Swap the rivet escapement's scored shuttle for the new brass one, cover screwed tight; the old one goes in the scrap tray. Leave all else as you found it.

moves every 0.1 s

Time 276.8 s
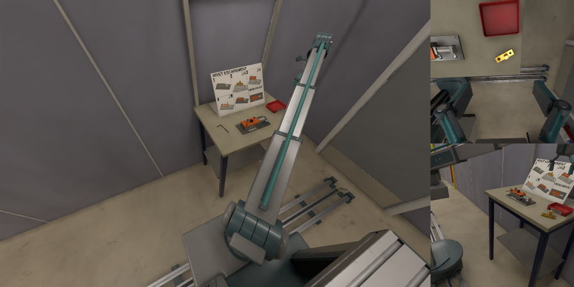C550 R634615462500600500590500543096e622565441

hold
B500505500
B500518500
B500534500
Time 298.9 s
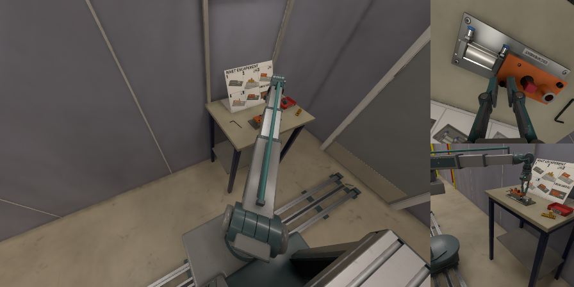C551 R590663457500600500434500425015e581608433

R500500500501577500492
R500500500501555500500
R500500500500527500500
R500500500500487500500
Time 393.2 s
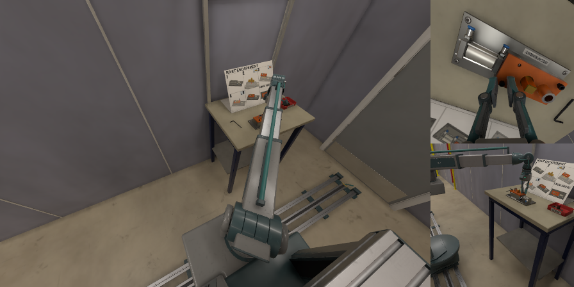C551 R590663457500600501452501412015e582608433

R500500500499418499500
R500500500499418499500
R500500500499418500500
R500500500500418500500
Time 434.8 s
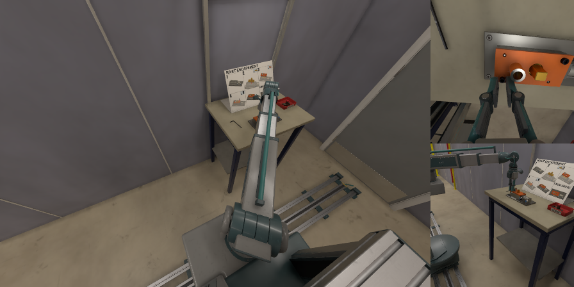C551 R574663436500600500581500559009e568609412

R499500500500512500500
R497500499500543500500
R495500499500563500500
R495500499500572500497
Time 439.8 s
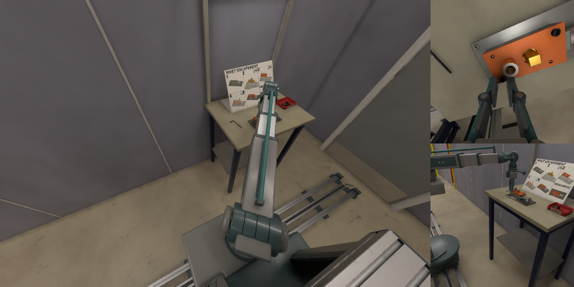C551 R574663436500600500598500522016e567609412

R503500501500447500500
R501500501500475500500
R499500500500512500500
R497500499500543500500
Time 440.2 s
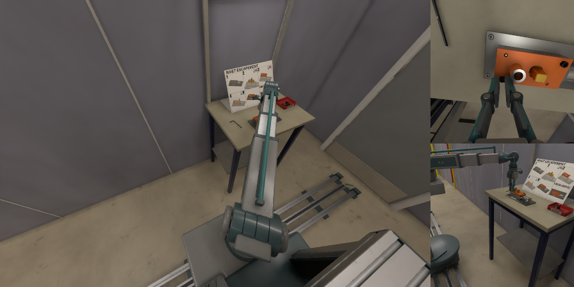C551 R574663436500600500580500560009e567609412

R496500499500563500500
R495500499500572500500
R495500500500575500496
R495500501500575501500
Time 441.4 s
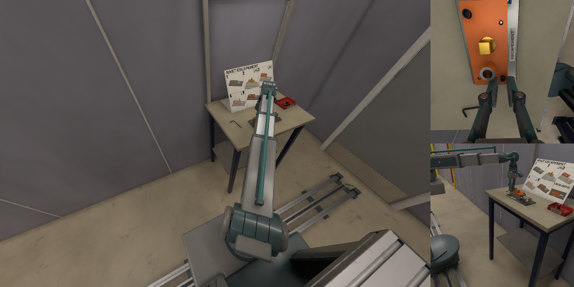C551 R572663437500600500552500415016e565609413

R504500497500426500500
R504500498500424500500
R505500499500423500500
R505500499500423500500
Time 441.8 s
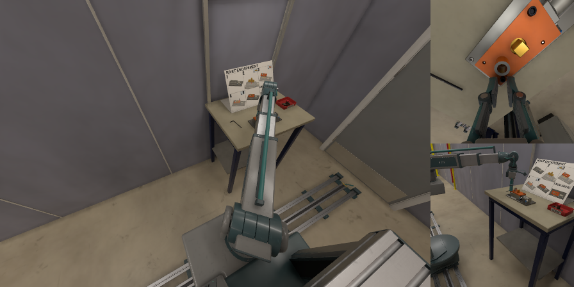C551 R573663436500600500598500480015e566609412

R505500501500423500500
R504500501500427500491
R503500501500446500500
hold
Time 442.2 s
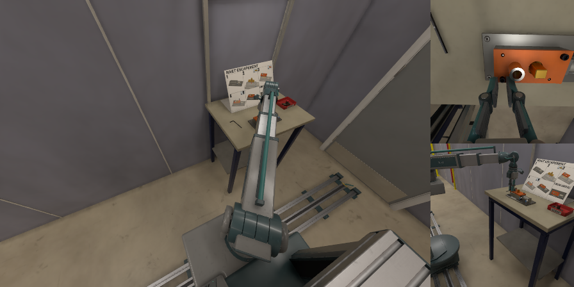C551 R574663436500600500587500549014e568609412

hold
R500500500500497499500
hold
R499500500500505500497
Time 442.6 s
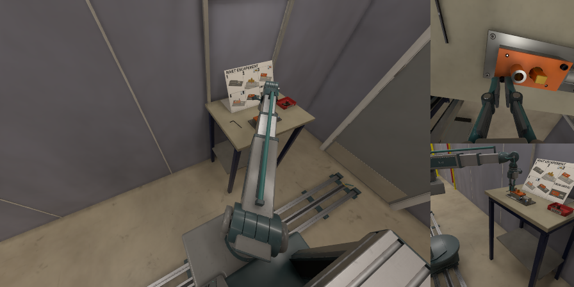C551 R574663436500600500577500564008e568609412

R498500499500524500500
R497500499500547500500
R496500499500564500500
R495500499500572500500
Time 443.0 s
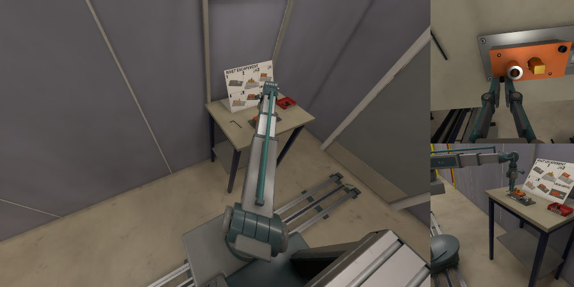C551 R574663436500600500596500529008e567609412

R495500500500574501500
R494500501501576501500
R495500502501576501500
R495500503500576500500
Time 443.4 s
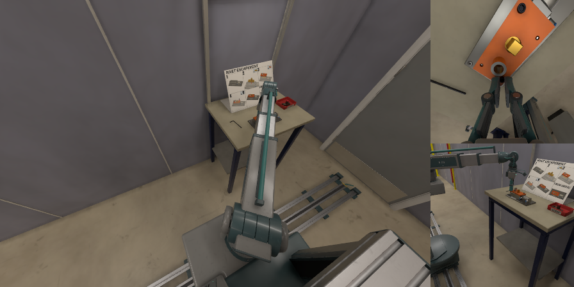C551 R572663436500600500586500449008e566609412

R496500504500576501500
R497500504500569501507
R498500502500530501500
R499500499500484501500
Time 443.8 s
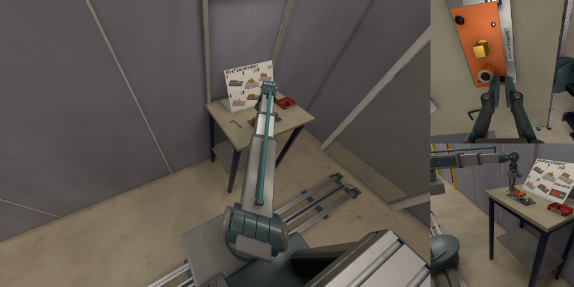C551 R571663437500600500532500405013e565609413

R501500497500449500500
R503500496500432500500
R504500497500426500500
R505500498500424500500
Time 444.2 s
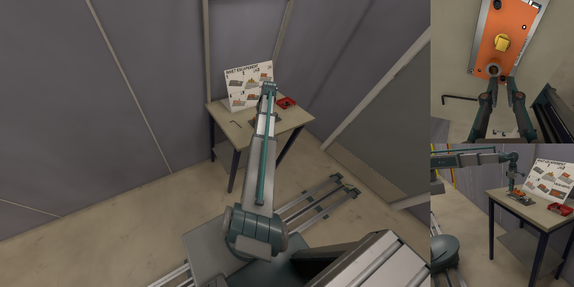C551 R572663436500600500581500442015e566609412

R505500499500423500500
R505500500500423500500
R504500501500423500500
R504500501500427500491
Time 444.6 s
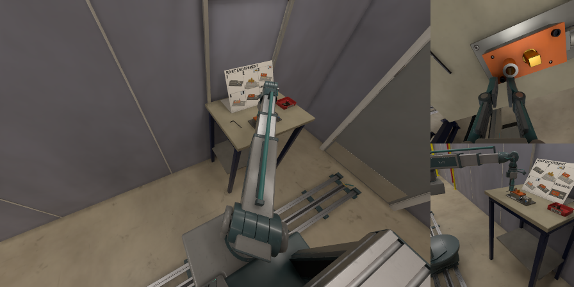C551 R574663436500600500598500522015e567609412

R503500501500447500500
hold
hold
hold
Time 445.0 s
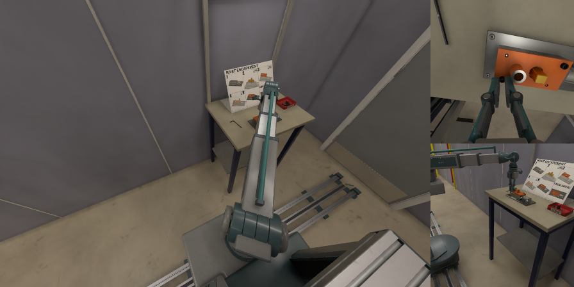C551 R574663436500600500578500563008e568609412

R500500500500499500497
R499500500500504500497
R498500499500523500497
R497500499500544500500
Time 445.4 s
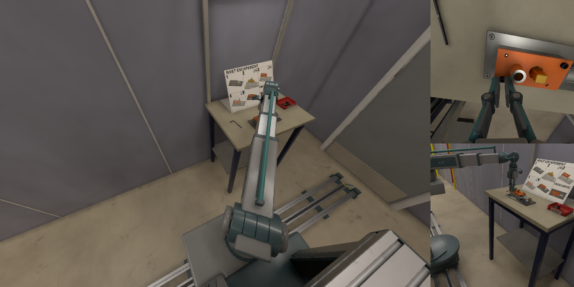C551 R574663436500600500581500558008e568609412

R496500499500561500500
R495500499500568500500
R495500500500571500500
R495500501500572500500
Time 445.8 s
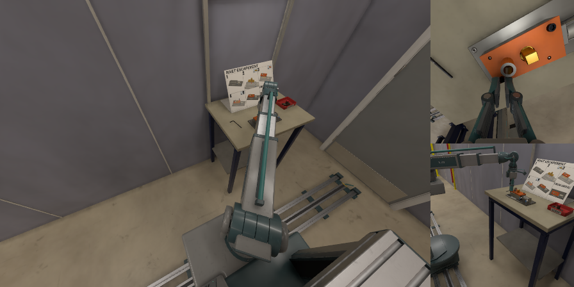C551 R573663436500600500600500493008e566609412

R495500502500573501500
R495500502501573501500
R496500503501573501500
R496500504500569501500
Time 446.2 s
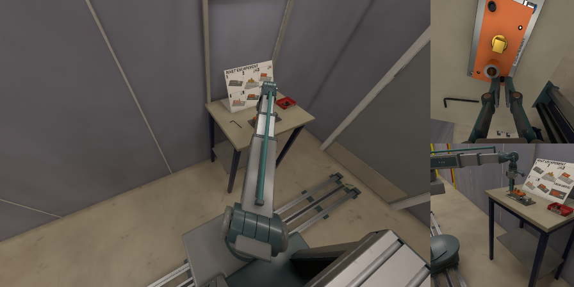C551 R572663437501600500564500423008e565609412

R497500503500550501500
R498500502500529501500
R500500500500500500500
hold
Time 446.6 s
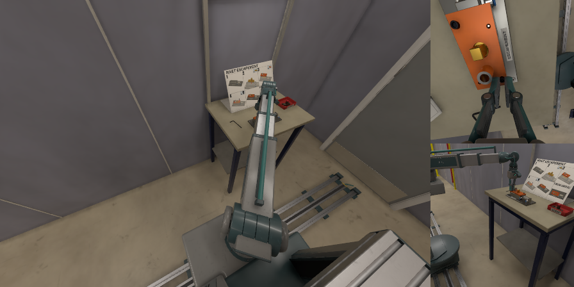C551 R572663437500600500528500404008e565609413

hold
hold
hold
R500500500500499500507
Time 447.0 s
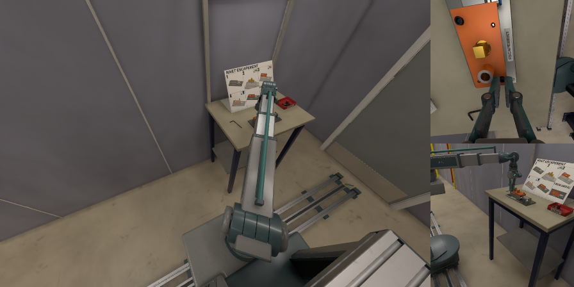C551 R572663437501600500534500406008e565609413

hold
hold
R500500500
hold
R500492500500499500500
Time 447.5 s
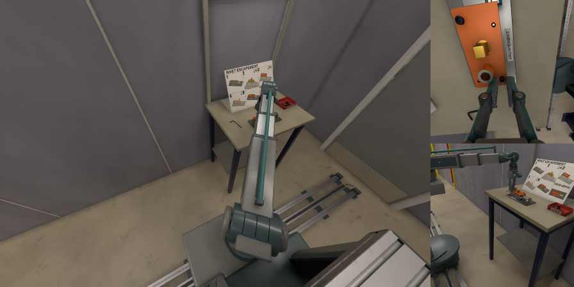C551 R572663437501600500535500406015e565609413

R499479500500498500500
R496472501500491500500
R490473503500480500500
R483481505500464500500
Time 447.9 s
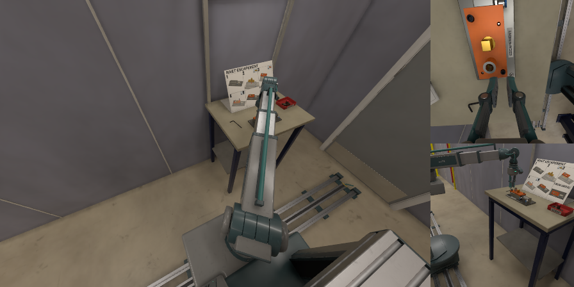C551 R571656437501600500543500410015e564603413

R476490506499450500500
R472496507499440500500
R470498508500436500500
R470499509500434500500
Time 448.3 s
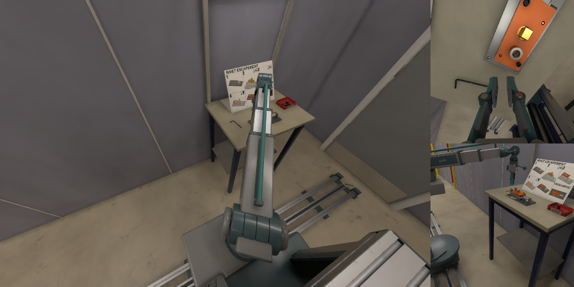C551 R563653439501600500586499449015e557600415

R469500509500433500500
R469500509500432500500
R469500508500432500500
R469500508499432500500
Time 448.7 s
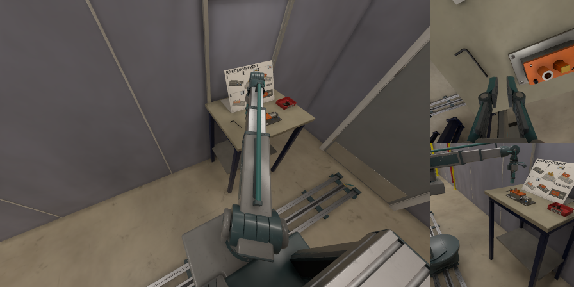C551 R553653442501600500598499521015e549600417

R469500508499433500500
R469500508499433500500
R469500508500433501500
R469500508500432501500
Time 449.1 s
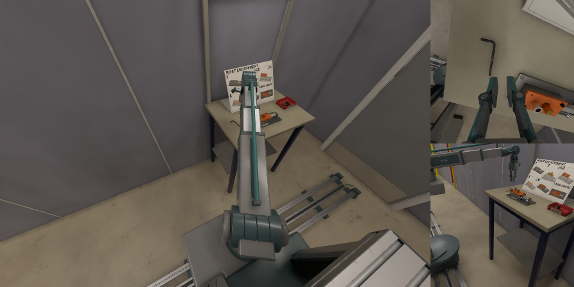C551 R543653445501600500558500581015e540600420

R468500509500432501500
R469501509500432500500
R469501508500433500500
R473506507500440500500
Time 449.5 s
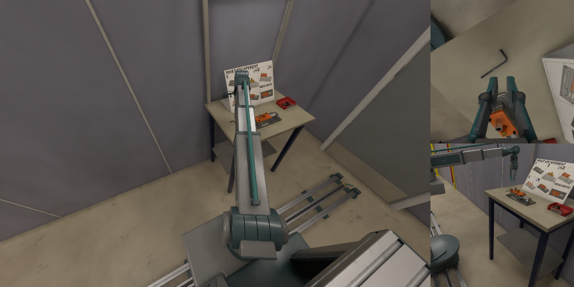C551 R534653447500600500496500600015e532600423

R478513506500451500500
R485523504500467500500
R492531502500482500500
R496529501500492501500
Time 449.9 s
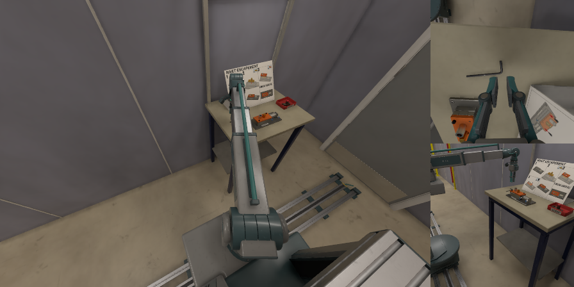C551 R527659449501600500446500584015e527605424

R498519500
R499509500
hold
R500501500
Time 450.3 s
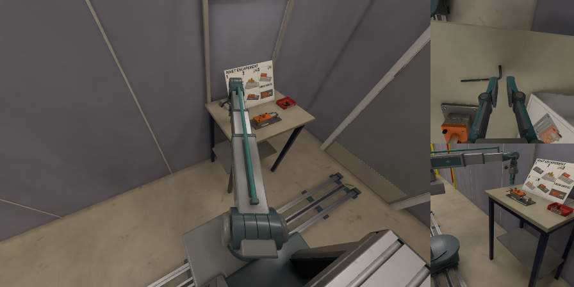C551 R527664449500600500444500583015e527610424

hold
hold
R500505499500499499500
R501513497
R501520496500498499500
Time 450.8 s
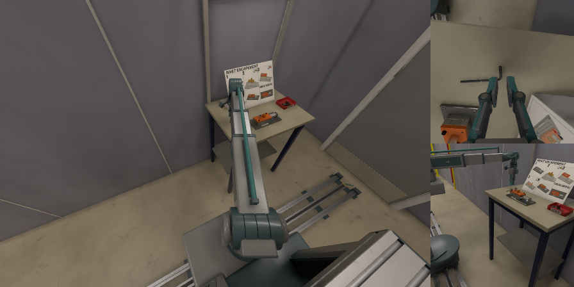C551 R527665449500600500444500583015e527611424

R501523497
R501523498
R500522499
R500517500
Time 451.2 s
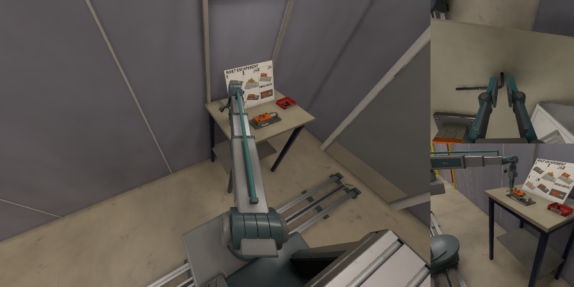C551 R527673448501600500442500582015e527617423

R500511500
hold
hold
R500501500500500500492
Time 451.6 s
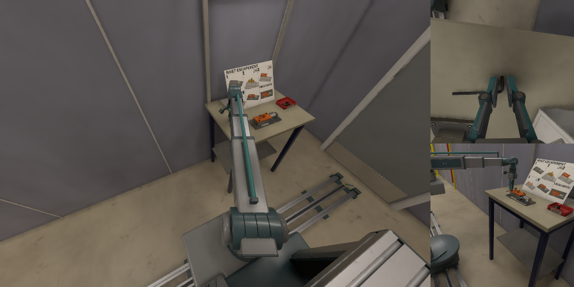C551 R527675448501600500442500582015e527619423

hold
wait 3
R500501500
hold
hold
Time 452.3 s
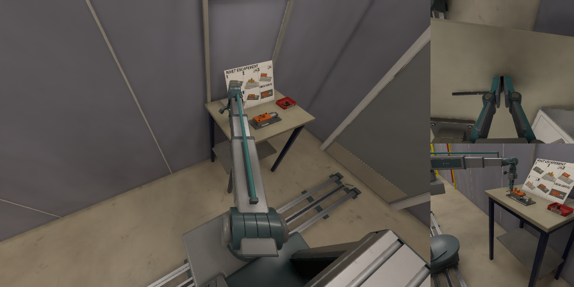C551 R527675448501600500442500582005e527619423

R497501500500512500500
R493501500500524500500
R490501500500534500500
R488501500500538500500
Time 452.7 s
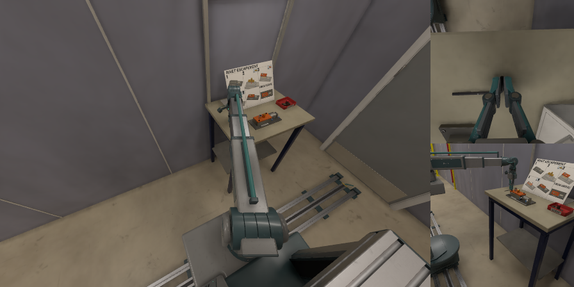C551 R525675448501600500459500591005e525619423

R488501500500539500500
R488501501500539500500
R489501501500540500500
R489501500501540500500
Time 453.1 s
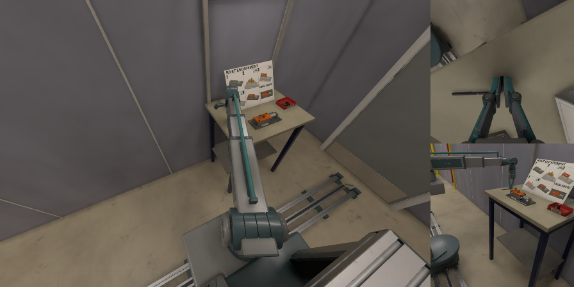C551 R522675448501600500496500600005e522619423

R488501500501540500500
R488501500500539500500
R488501500500539500500
R489501500500539501500
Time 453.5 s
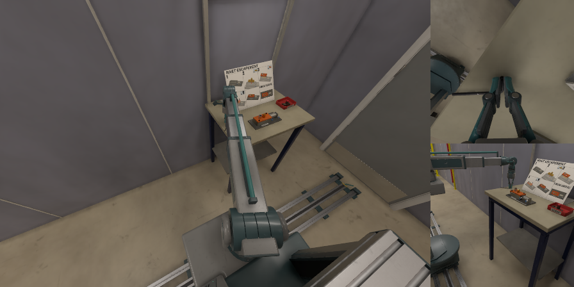C551 R518675448501600500544500590005e519619423

R489501500500540500500
R489501500500540500500
R488501501500539500500
R489501501500536500500
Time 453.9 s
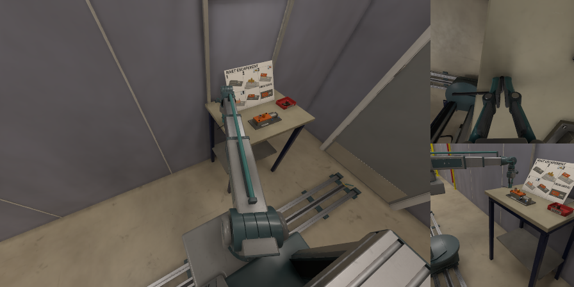C551 R515675448501600500578500563005e516619423

R492501501500526500500
R496501500500514500513
hold
hold
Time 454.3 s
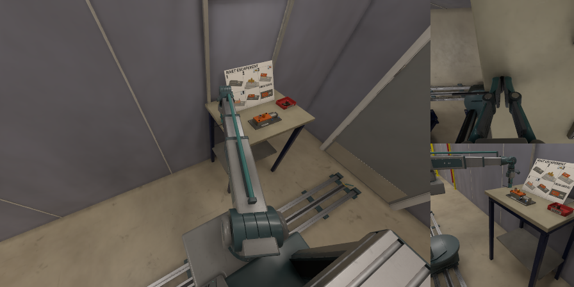C551 R513675448501600500590500544007e515619423

hold
R500502500500500500500
hold
hold
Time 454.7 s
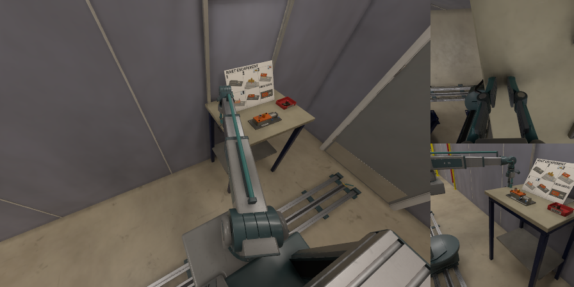C551 R513675448501600500590500543019e514619423

hold
hold
hold
hold
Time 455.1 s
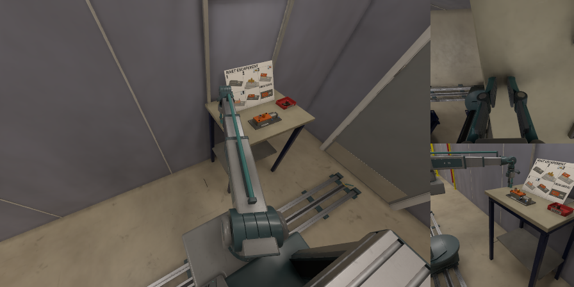C551 R513675448500600500590500543019e514619423

hold
hold
hold
hold
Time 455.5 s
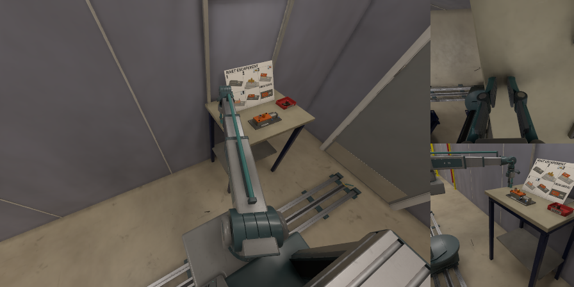C551 R513675448500600500590500543019e514619423

hold
hold
hold
hold
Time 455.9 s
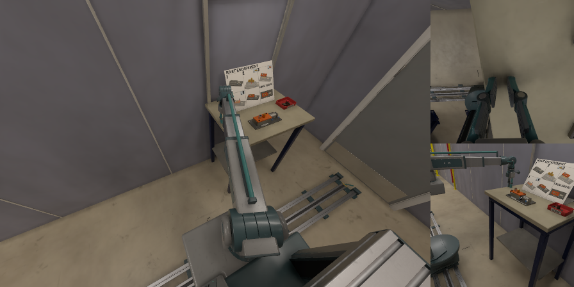C551 R513675448500600500590500543019e514619423

hold
hold
hold
R500490500
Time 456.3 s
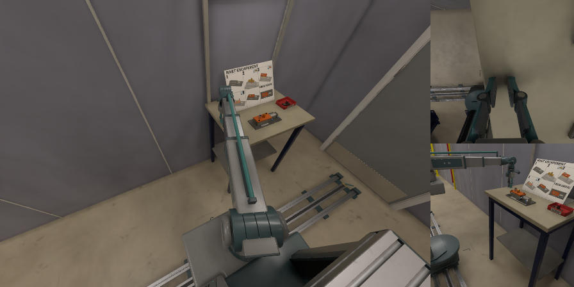C551 R513675448500600500590500543019e514619423

R500479500
R500469500
R500468500
R500477500
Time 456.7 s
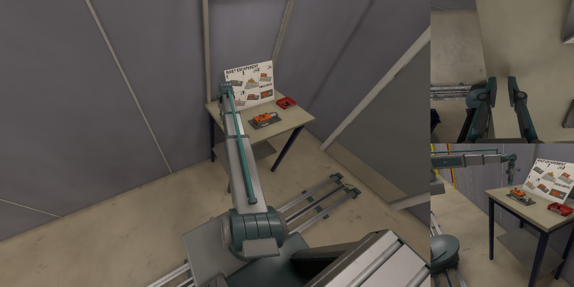C551 R513667448500600500590500544019e514613423

hold
hold
hold
hold
hold
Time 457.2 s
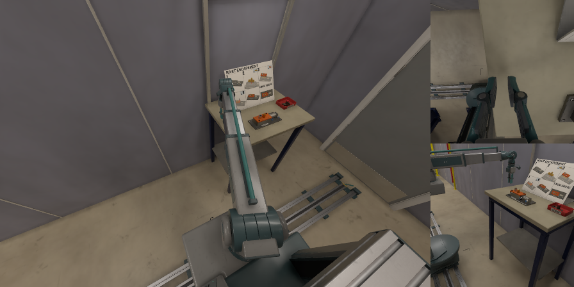C551 R513664447501600500590500544019e514610423

B500504500
B500511500
B500520500
B500528500
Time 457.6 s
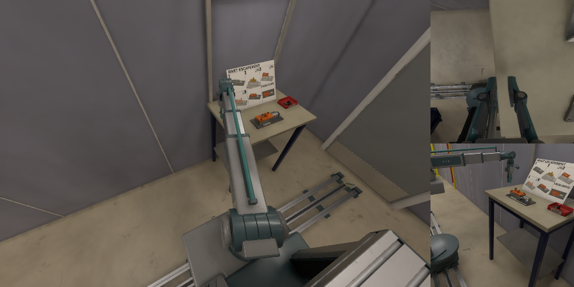C550 R513665447500600500590500544019e514611423

B500535500
B500541500
B500547500
B500553500
